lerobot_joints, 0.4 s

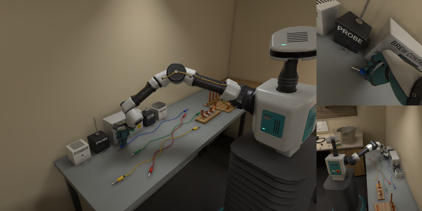R joints -46 132 66 -82 43 -83, 510 -599 25, 6 0 -100, 10 -99 1, 6, tips 15 35 124, 24 54 125, 7 57 125, -10 40 65, -21 39 58. Torso joints 227. Base. Camera 875 294 661, -52 -75 -40, -81 59 -4
{"j1.pos": -45.9, "j2.pos": 131.9, "j3.pos": 66.2, "j4.pos": -81.7, "j5.pos": 43.5, "j6.pos": -82.8, "grip.pos": 6, "thumb_x.pos": 15.1, "thumb_y.pos": 35.0, "thumb_z.pos": 124.0, "index_x.pos": 23.7, "index_y.pos": 53.9, "index_z.pos": 124.9, "middle_x.pos": 6.9, "middle_y.pos": 57.2, "middle_z.pos": 124.8, "ring_x.pos": -9.7, "ring_y.pos": 39.9, "ring_z.pos": 64.9, "little_x.pos": -21.4, "little_y.pos": 39.2, "little_z.pos": 58.4, "t1.pos": 226.5, "forward.pos": 0.0, "left.pos": 0.0, "turn_left.pos": 0.0}

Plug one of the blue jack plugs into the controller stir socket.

{"j1.pos": -36.4, "j2.pos": 130.0, "j3.pos": 80.2, "j4.pos": -105.3, "j5.pos": 48.3, "j6.pos": -60.1, "grip.pos": 44, "thumb_x.pos": 15.2, "thumb_y.pos": 18.4, "thumb_z.pos": 123.9, "index_x.pos": 23.8, "index_y.pos": 75.1, "index_z.pos": 125.1, "middle_x.pos": 6.9, "middle_y.pos": 75.4, "middle_z.pos": 124.9, "ring_x.pos": -9.8, "ring_y.pos": 40.0, "ring_z.pos": 65.7, "little_x.pos": -21.1, "little_y.pos": 39.3, "little_z.pos": 58.5, "t1.pos": 226.6, "forward.pos": 0.0, "left.pos": 0.0, "turn_left.pos": 0.0}
